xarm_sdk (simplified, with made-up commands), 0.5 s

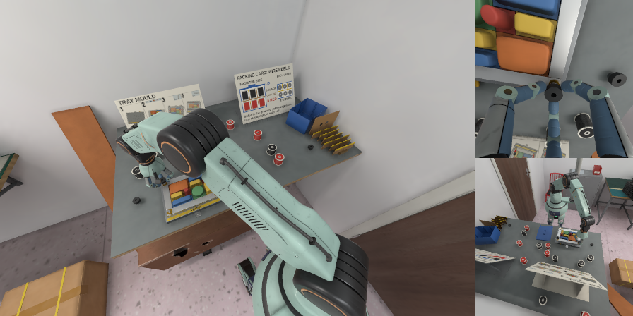R 517 335 889, -1 0 -100, 36 93 0, 29, tips 0 -23 145, 19 11 146, -19 11 145. Base. Head -25 52. Camera 41 178 1521, 56 -26 -79, -42 -91 0
arm.set_servo_cartesian([516.9, 335.0, 889.4, -179.9, -0.4, 159.0])
arm.set_gripper_position(171)
arm.move_thumb(0.0, -22.7, 145.4)
arm.move_index(19.4, 10.7, 145.7)
arm.move_middle(-19.4, 10.7, 145.0)
base.move(0.0, 0.0, 0.0)
head.move(-24.9, 52.0)

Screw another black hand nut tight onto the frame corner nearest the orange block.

arm.set_servo_cartesian([516.7, 335.5, 889.2, -180.3, -0.1, 226.3])
arm.set_gripper_position(159)
arm.move_thumb(0.0, -22.5, 145.4)
arm.move_index(19.9, 10.0, 145.0)
arm.move_middle(-16.3, 10.4, 144.1)
base.move(0.0, 0.1, 0.0)
head.move(-25.0, 51.9)
